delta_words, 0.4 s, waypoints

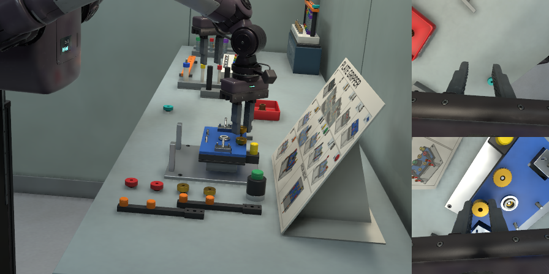R 112 435 1393, 0 100 0, -80 0 -60, 24. L 35 343 1728, 0 100 0, -83 0 -56, 36. Base. Camera 525, 2 32 95, 100 -6 0

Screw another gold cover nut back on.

R down 10 tipaway 0 close 24 L right 0 tipaway 0 B501500500
